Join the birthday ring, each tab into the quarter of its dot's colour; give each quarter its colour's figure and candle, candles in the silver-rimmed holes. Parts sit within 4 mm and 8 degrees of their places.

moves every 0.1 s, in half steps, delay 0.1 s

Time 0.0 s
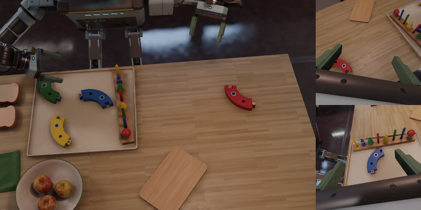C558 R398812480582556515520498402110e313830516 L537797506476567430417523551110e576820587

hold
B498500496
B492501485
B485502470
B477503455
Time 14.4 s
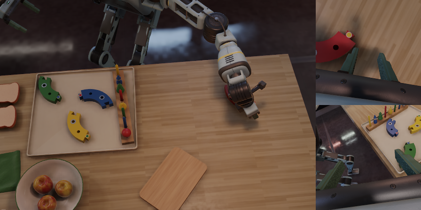C558 R358812545579555475471498404110e300829616 L590857458538591514535499406042e550803525

L469496497500508500500
L443490497500514500500
L420486496500520500500
L401484495500526500500
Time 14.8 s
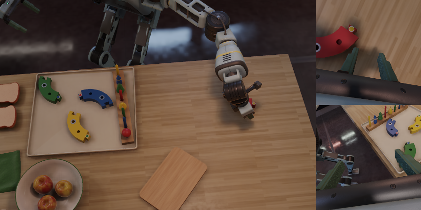C558 R358812545579556475471498404110e300829616 L583856458539591511530499405042e552802527

L391484494500528500500
L390482495500528500500
L389482493502528499500
L389482493503528501500
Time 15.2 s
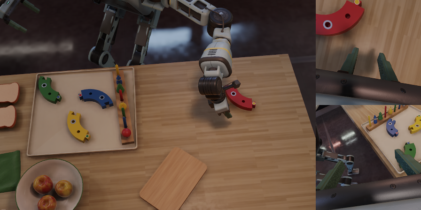C558 R358812545579555475471498404110e300829616 L561852457541591503510499401042e554802530

L387482494501528502500
L387482494500528500500e479492475
L390482495500528500500
L389482493501528502500
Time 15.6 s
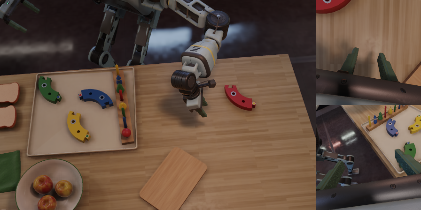C558 R358812545579556475471498404110e300830616 L537848455542591495489499401042e550801525

L387484494501528502500
L387484494500528500500
L387482494500528500500
L390482495500528500500
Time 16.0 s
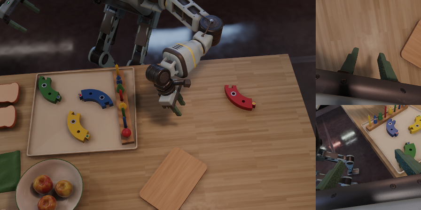C558 R358812545579556475471498404110e300830616 L512844454539591486468499405042e542801518

L387482494500528500525
L387482494500528500500
L387484494500528500500
L387486494500530500500e429488466
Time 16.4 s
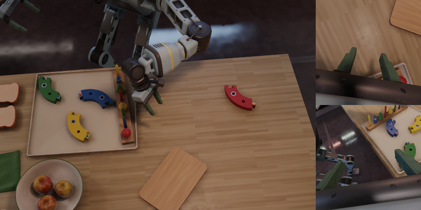C558 R358812545579556475471498404110e300830616 L488840453536591478449499414058e530800509

L387488494501530502500
L387488494501528502500
L386492497500528500500
L385492495498528501500
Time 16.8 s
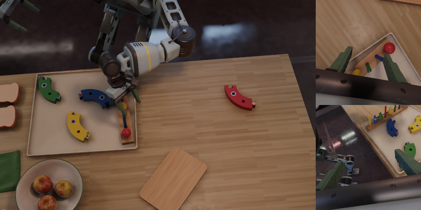C558 R358812545579556475471498404110e300830616 L464838452530591471432500427067e514798503

L385496495500528500500
L385498495500530500500
L385502495498530501500
L385510495498528501500
